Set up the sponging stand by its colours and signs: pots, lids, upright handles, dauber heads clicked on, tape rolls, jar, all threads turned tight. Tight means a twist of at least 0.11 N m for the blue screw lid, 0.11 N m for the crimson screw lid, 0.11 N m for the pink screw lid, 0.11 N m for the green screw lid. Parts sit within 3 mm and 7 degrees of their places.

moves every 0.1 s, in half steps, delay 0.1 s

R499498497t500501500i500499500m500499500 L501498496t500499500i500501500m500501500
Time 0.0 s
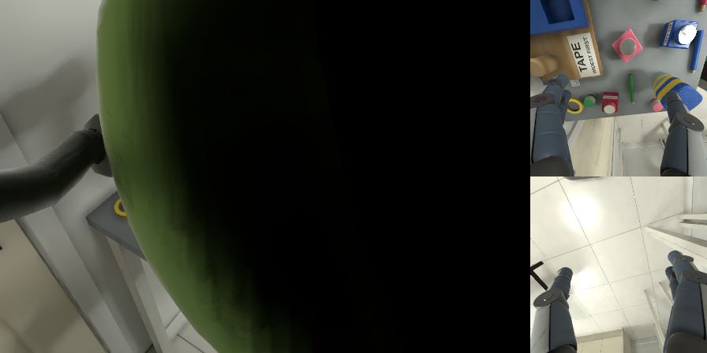C547 R630652426500600500430500571126t500425646i512574647m488574647e595589355 L475641387500600500570500429126t500575645i512426647m488426647e487557321

R481496488500492500500t500509500i500491500m500491500 L493490510506504502500t500491500i500509500m500509500
R450494474500482500500t500512500i500488500m500488500 L484478533513510504500t500488500i500512500m500512500
R411490457500464500500t500511500i500489500m500489500 L474472550531528508500t500489500i500511500m500511500
R379486443500446500500t500510499i500490499m500490499 L472476556546550512500t500489500i500511500m500511500
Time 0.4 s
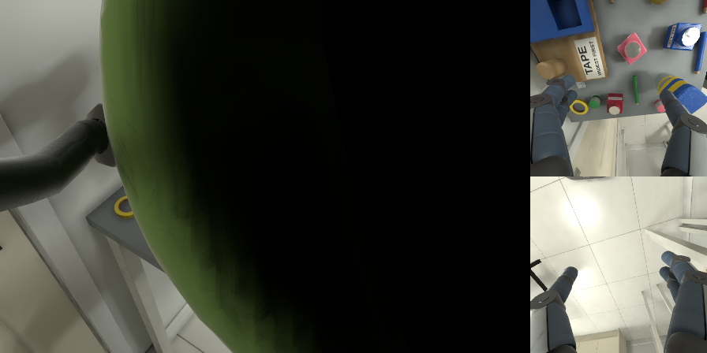C547 R624652423500600500424500565108t500436646i512562647m488562647e592590350 L473639392498600507566506425109t500564646i512438647m488438647e487556322

R359484435500426500500t500511500i500489500m500489500 L475484540555574517500t500489500i500511500m500511500
R347484427502410501500t500511500i500489500m500489500 L483486514554594523500t500489500i500511500m500511500
R340484423502400501500t500512500i500488500m500488500 L493490477546608527500t500489500i500511500m500511500
R338484422499392502500t500511500i500489500m500489500 L502492440534616532500t500489500i500511500m500511500
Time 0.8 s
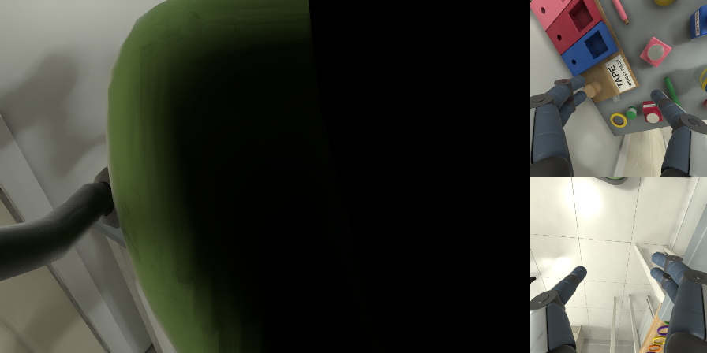C547 R599650412501600500403501524082t500450646i512549647m488549647e587593330 L469637397499593537523536410083t500551646i512450647m488450647e491570310

R336482421499388502500t500511500i500489500m500489500 L507494404520620536500t500489500i500511500m500511500
R335482423499388502500t500503500i500498500m500498500 L512494369507620538500t500494500i500505500m500505500
R335484423499394502500t500517497i500487498m500487498 L511492346494612538500t500490498i500508499m500508499
R335484423499402502500t500505500i500495500m500495500 L509492331484602537500t500498500i500502500m500502500
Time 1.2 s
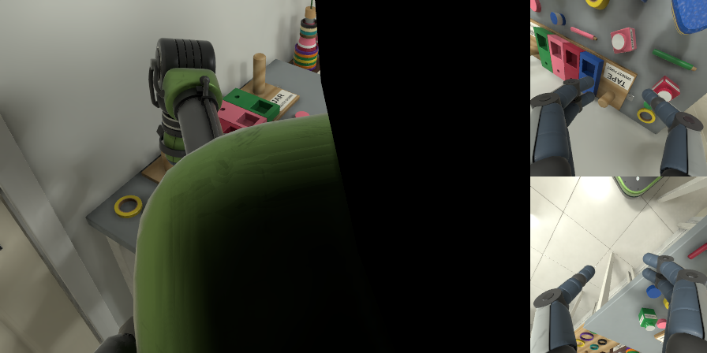C547 R569647399501600500410501456055t500465645i512536646m488536646e594592316 L471636376508591541449539423059t500538645i512462646m488462646e498585287

R346486429499416502500t500517497i500486498m500486498 L506494326475590534500t500490498i500508499m500508499
R366488439499436504500t500497501i500501501m500501501 L505494323470578530500t500476494i500520496m500520496
R399492454499458504500 L503494325464568527500t500495500i500504500m500504500
R440494471499478504500t500492501 L500494326461560523500t500508502i500495501m500495501
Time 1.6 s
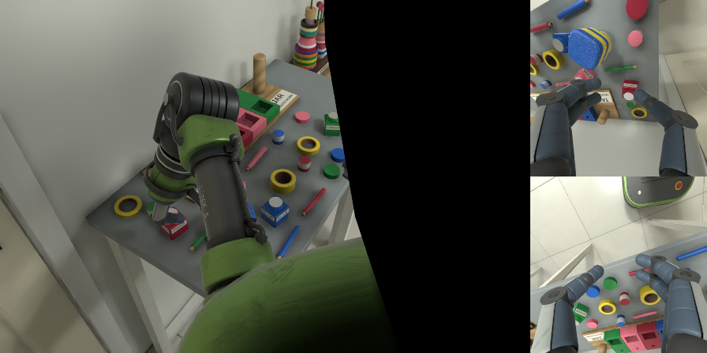C547 R549645389501600500431501428052t500465645i512534647m488534647e599591317 L472635347506598521415516449036t500525643i512472645m488472645e505592265

L500496339462550520500i500490502m500490502
R491498495499496502500 L499496361466540515500
L501496396474528511500
L501498437483516507500
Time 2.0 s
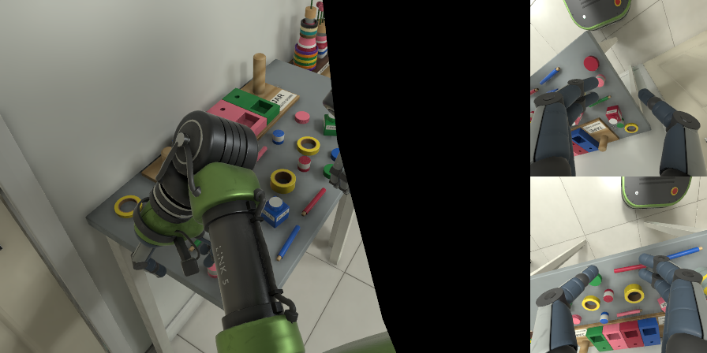C547 R547644388500600500433500426055t500463645i512535647m488535647e599592318 L471635325501600503405502468055t500537646i512464647m488464647e510593248

L501500471491508503500
hold
L501500498
hold
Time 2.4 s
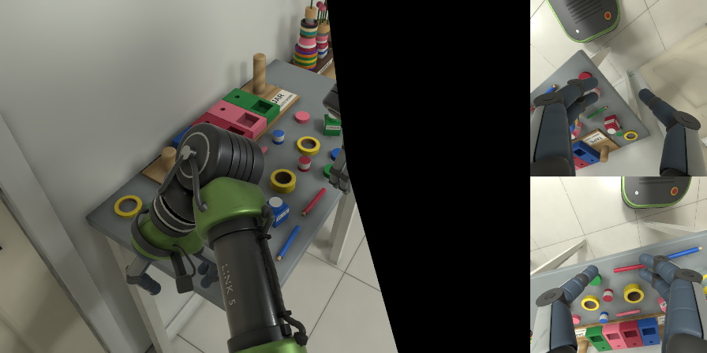C547 R547645388500600500433500426055t500463645i512535647m488535647e599592318 L471635323500600500405500470055t500537646i512464647m488464647e510593246

hold
hold
R503498497 L503498497
R503498497 L503498497
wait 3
B501496501
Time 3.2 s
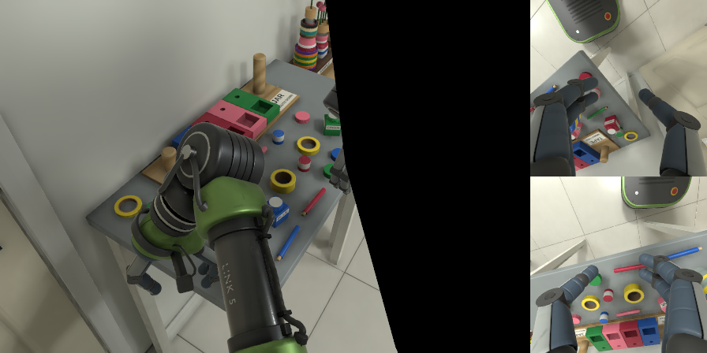C547 R547644388500600500433500426055t500463645i512535647m488535647e599592318 L471635323500600500405500470055t500537646i512464647m488464647e510593246

B502489503
B504480506
B505471509
B507463511
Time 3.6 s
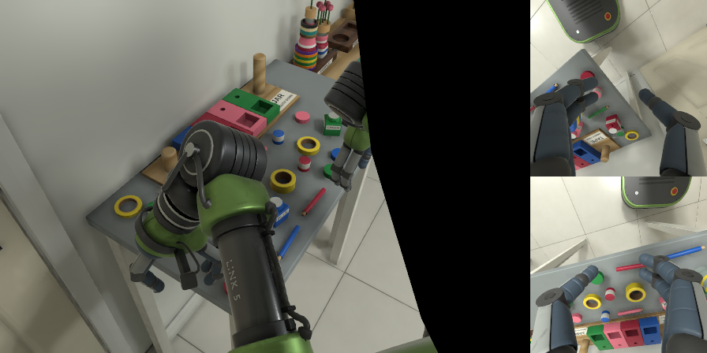C547 R548644392500600500434500425055t500463645i512535647m488535647e603592325 L474635326500600501405500468055t500537646i512464647m488464647e515593252

B508457513
B509451515
B510446517
R501498498 B512442518
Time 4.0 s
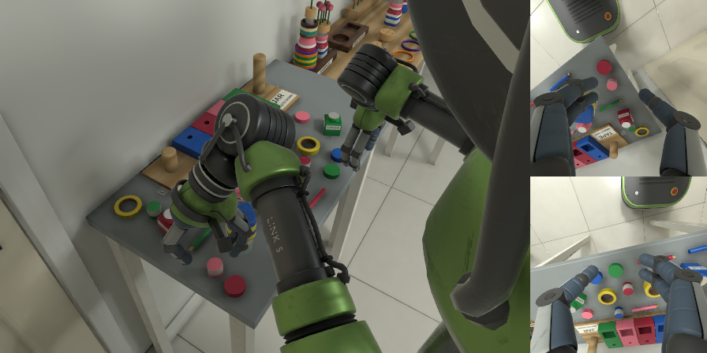C547 R555644409500600500437500422055t500463645i512535647m488535647e613592345 L484635340500600500407500465055t500537646i512464647m488464647e529593268

B513439519
B513436519
B512435520
B512436520
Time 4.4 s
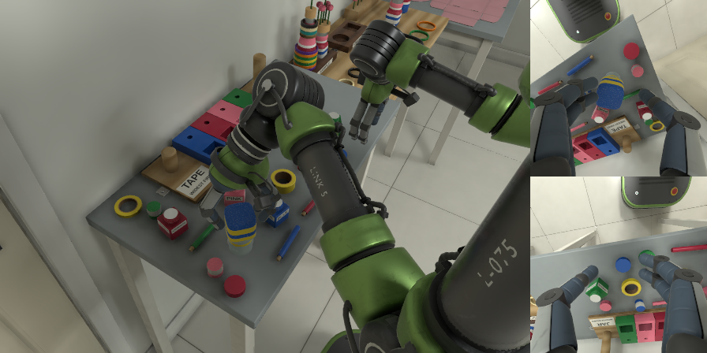C547 R563644432500600500442500419055t500463645i512535647m488535647e625592372 L495635358500600500409500459055t500537646i512464647m488464647e545593289

B512438519
B512441518
B511444517
B510449516
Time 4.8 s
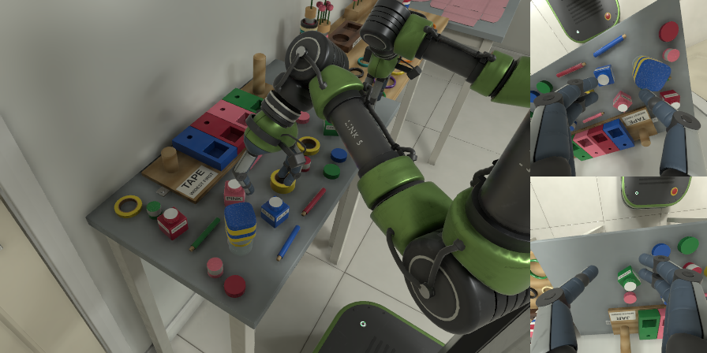C547 R570644457500600500447500415055t500463645i512535647m488535647e634592397 L507635380500600500412500453055t500537646i512464647m488464647e559593311

B508455514
B507462512
B506469509
B504477507
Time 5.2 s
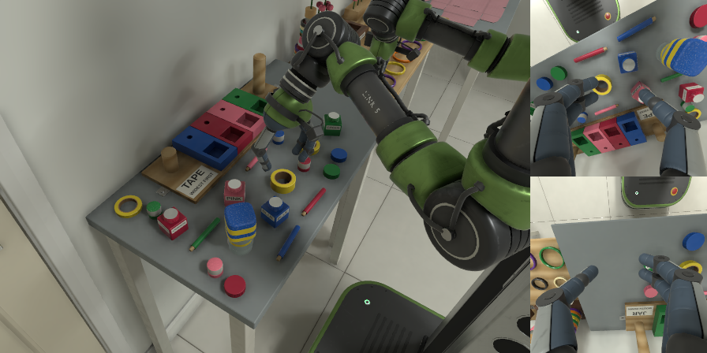C547 R573645471500600500450500413055t500463645i512535647m488535647e639592415 L513635392500600500413500450055t500537646i512464647m488464647e568593325

B503485505
hold
hold
hold
